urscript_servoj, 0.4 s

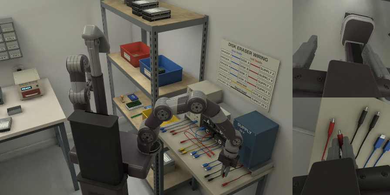R joints 82 29 30 83 -8 46 119, 93 -587 55, -12 11 -99, 27 96 7, 9. L joints 15 -1 0 126 0 54 -15, 322 257 241, 0 0 -100, 0 -100 0, 94. Torso joints 653. Base. Camera -995 -553 1138, 81 29 -51, 31 -95 -4
servoj([1.4314, 0.5069, 0.5195, 1.4465, -0.1414, 0.7973, 2.0828]) # right
rq_move(230) # right
servoj([0.2581, -0.0089, -0.0073, 2.2077, -0.0010, 0.9507, -0.2576]) # left
rq_move(0) # left
set_torso([0.653])
set_base([0.000, 0.000, 0.0000])

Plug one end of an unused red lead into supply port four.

servoj([1.4510, 0.4570, 0.5329, 1.4935, -0.0008, 0.6565, 1.2320]) # right
rq_move(254) # right
set_base([0.000, 0.000, 0.0001])
